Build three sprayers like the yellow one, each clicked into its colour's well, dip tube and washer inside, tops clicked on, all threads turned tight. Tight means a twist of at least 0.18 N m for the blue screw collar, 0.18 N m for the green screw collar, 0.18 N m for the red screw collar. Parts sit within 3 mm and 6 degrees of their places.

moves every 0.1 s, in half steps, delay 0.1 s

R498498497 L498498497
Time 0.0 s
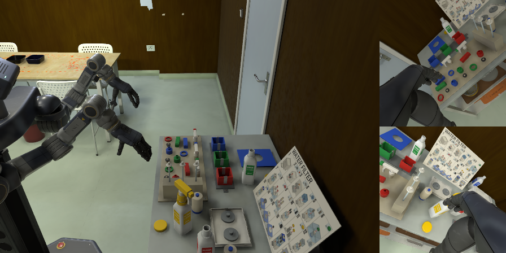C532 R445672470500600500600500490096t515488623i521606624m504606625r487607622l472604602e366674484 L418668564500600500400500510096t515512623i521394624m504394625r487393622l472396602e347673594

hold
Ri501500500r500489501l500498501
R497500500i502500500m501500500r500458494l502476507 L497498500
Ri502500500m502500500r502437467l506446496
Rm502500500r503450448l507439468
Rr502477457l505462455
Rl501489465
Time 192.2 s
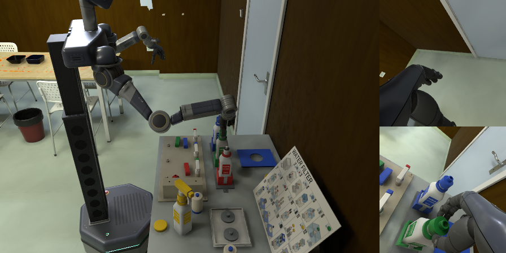C532 R541698551500600499523501597032t515523624i524569625m507570626r490541561l479540555e467660509 L444671733500600500441500419096t515512623i521394624m504394625r487393622l472396602e357652702

R498502497502614499500
R499502498500612500500
R497502500500612500500
R497502500500612497500
R499502498500612497500t502503500r500501499
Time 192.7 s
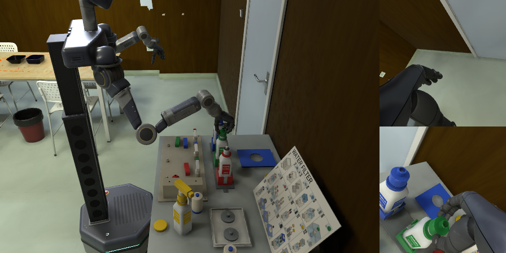C532 R540698551499600500596501528032t514523624i524569625m507570626r490541561l479540555e452676510 L444671733500600500441500419096t515512623i521394624m504394625r487393622l472396602e357652703

R499500498500614500500e530500548
R499500498500616500500
R499502498499616498500
R499500498499618498500e564462572
R497500500500608500500
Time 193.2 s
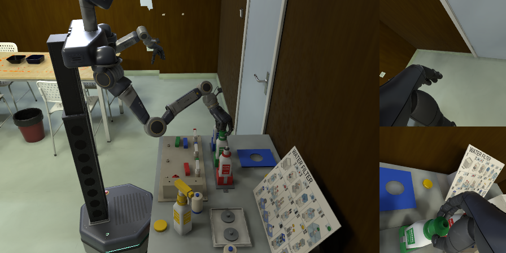C532 R541699551500600500571500430032t515522624i523569625m507569626r490542561l479540555e459676524 L444671733500600500441500419096t515512623i521394624m504394625r487393622l472396602e357652703

R497500500500584500500
R497498500500556500500t501502500i500499500m500498500
R497498500500530500500t501500500i500499500m500499500
R499498498500504500500t500498500i500501500m500501500
R499498498500476500500t500497500i500503500m500503500
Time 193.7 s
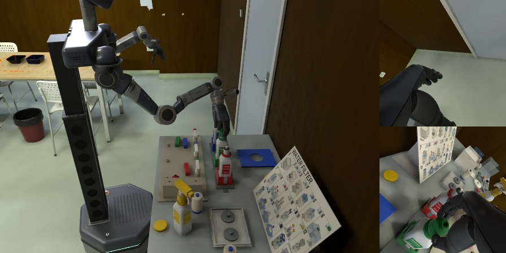C532 R541699551500600500522500402033t515522624i524569625m507570626r490542561l479540555e469668538 L444671733500600500441500419096t515512623i521394624m504394625r487393622l472396602e357652702

R499498498500448500500t500496500i500504500m500504500
R499496498500420500500i500504500e462532441
R498496497500402500500i500503500m500503500r500500502l500500501
R495498496500396500500m500502499l500500502
R496500498500394500500i500501500e447524440
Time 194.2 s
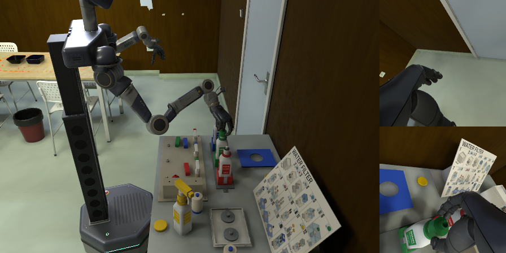C532 R541698551500600500577500437042t515518624i524575625m507575626r490542562l478540556e462674526 L444671733500600500441500419096t515512623i521394624m504394625r487393622l472396602e357652703

R499500498500394500500r500500502l500500502
R500500497500396500500
R498500497500396500500r499500502
R498498497500396500500l500499501
R499498496503396500500r500499501
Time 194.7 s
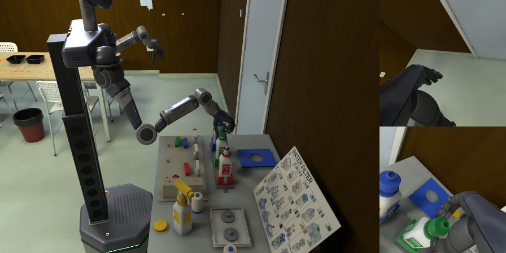C532 R540698551500600499595500530043t515518624i524575625m507576625r490542564l478540558e451677512 L444671733500600500441500419096t515512623i521394624m504394625r487393622l472396602e357652703

R501498494503394500500r500499501
R499500496501394502500l501500501
R499498498500396500500
R500498500500396500500r500500501
R500496500502406499500t500505500i500495500m500495500
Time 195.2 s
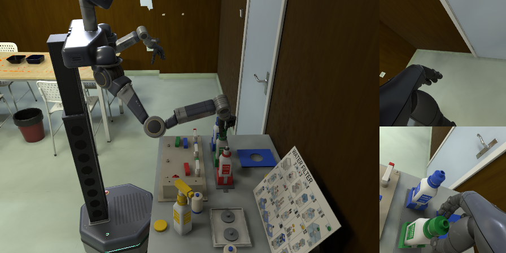C532 R540698550500600499528501596043t515518624i524575625m507576625r490541566l479539560e462665507 L444671732500600500441500419096t515512623i521394624m504394625r487393622l472396602e357652702

R499496498502428499500
R496498498500454500500t500505500i500495500m500495500
R496500498t500504500i500495500m500495500
R498502497500496500500t500501500i500494500m500495500
R498504497t500502500i500499500m500499500
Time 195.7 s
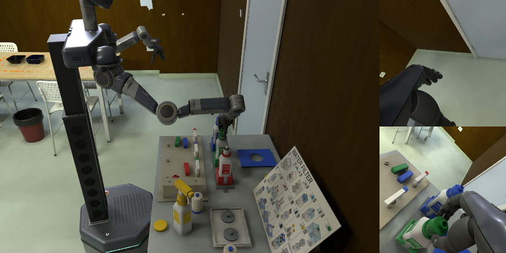C532 R541698551500600500481500598032t515522625i524569626m507570625r490541566l479539560e474652514 L444671733500600500441500419096t515512623i521394624m504394625r487393622l472396602e357652702

R498504497500512500500t500504499i499499499r500500498l500500498e492506489
R498504497500534500500t500505499r500500497
R498504497500562500500t500506499i500497499m500497499l500500497
R498502497500590500500r500500497
R498502497500606500500i500496500l500501498
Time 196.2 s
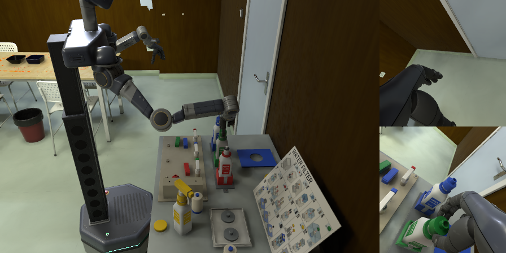C532 R541699551500600500514500599031t514524624i524569625m507570625r490540563l478539557e469658509 L444671733500600500441500419096t515512623i521394624m504394625r487393622l472396602e357652702

R499502498500610500500t502504500r500501498l500501498
R499502498499608498500e442552502
R499502498499608498500
R497502500502608499500
R497502500502610499500
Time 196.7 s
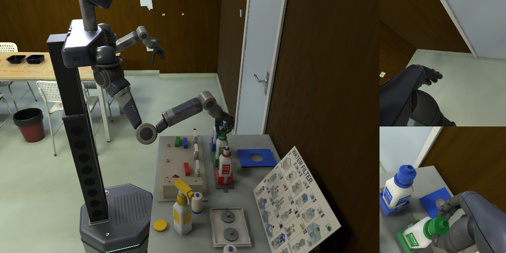C532 R540699551500600500591500541031t515524625i524569626m507570625r490541561l478540555e452674508 L444671733500600500441500419096t515512623i521394624m504394625r487393622l472396602e357652703

R499500498499612498500
R499500498499614498500e538496552
R499500498500618500500
R499500498500620500500
R499500498499618498500e567458575
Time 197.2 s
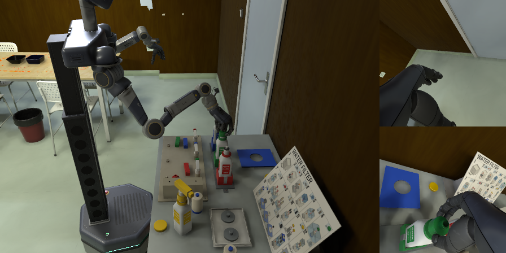C532 R541699551500600501580501440031t515523625i524569626m507570625r490541561l478540555e457676521 L444671733500600500441500419096t515512623i521394624m504394625r487393622l472396602e357652703

R497500500497598500500t502505499i499497499
R497500500498574501500t502504499i499498499
R497500500500546500500t501502500i500499500m500499500
R499498498500520500500t500499500i500500501m500501500
R499498498500492500500t500498500i500501500m500502500
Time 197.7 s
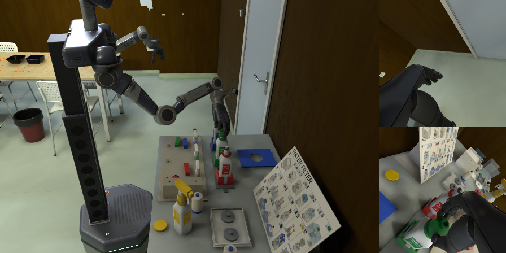C532 R541699551500600500523500403032t515523625i524569626m507570625r490541561l478540555e469668536 L444671733500600500441500419096t515512623i521394624m504394625r487393622l472396602e357652702

R498498497500466500500t500497500i500503500m500503500
R498496497500436500500t500495500i500504500m500504500
R498496497500412500500i500506500m500504500r500500502l500500501e457534437
R498498497500398500500i500504500m500502500r500499503l500500502
R498498497500396500500t500499500
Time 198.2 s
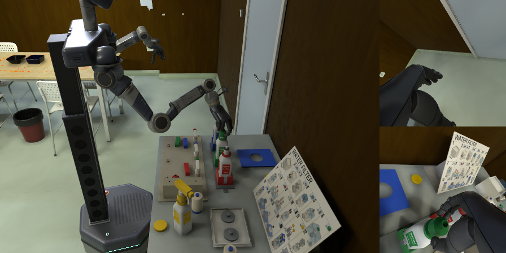C532 R541698551500600500569500428042t515518625i524575626m507575625r490541562l478540556e463673528 L444671733500600500441500419096t515512623i521394624m504394625r487393622l472396602e357652702

R497498500500396500500r500499503l500500502
R497500500500394500500r500500502e460508445
R499500498500394500500t500501500
R499498496500396500500r500500501
R499500496501396502500l501499501
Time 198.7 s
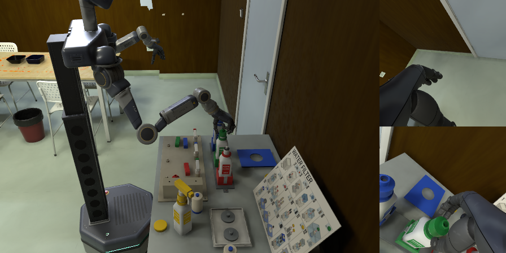C532 R540698551500600499598500519043t515518625i524576626m507575626r490540565l478540558e451677512 L444671733500600500441500419096t515512623i521394624m504394625r487393622l472396602e357652703

R499500496501396502500
R499498496503396500500
R500498497503394500500l500499501
R500498497500394500500
R499498498500396500500t500503500i499495500m500497500
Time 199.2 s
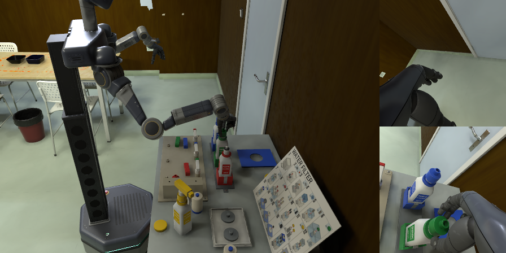C532 R540699550500600499539501592043t515518625i524576626m507575626r490540566l479539559e460667506 L444671733500600500441500419096t515512623i521394624m504394625r487393622l472396602e357652703

R498496501503414500500t500506500i499493500m500495500
R498496501502440499500i500493500m500495500
R497498500500466500500t500505500i500493500m500494500
R498500497t500500499i500498500m500494500
R498502497t500502499i500496499m500499499
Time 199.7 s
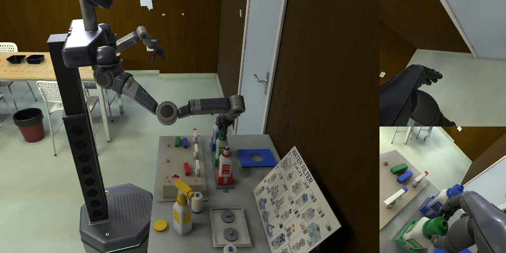C532 R541698551500600500481500598032t515522625i524569626m507569626r490540566l478539560e474652514 L444671733500600500441500419096t515512623i521394624m504394625r487393622l472396602e357652702

Rt500507499i499495499m500498499r500500499l501501499
Rm500499499r500500497l501501498
Rl501500497
Rt500505499r500500497l500500497
R498502497499502498500
R498504497499508498500
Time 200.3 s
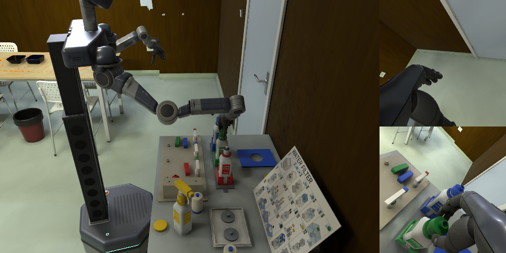C532 R541699551500600500481500598031t515523625i524569626m507570625r490540563l479539557e475652514 L444671733500600500441500419096t515512623i521394624m504394625r487393622l472396602e357652702

R498504497500526500500m500497499r500501498l500501499e480518480
R498504497500546500500
R498504497500574500500
R499504496500602500500
R498504497500612500500
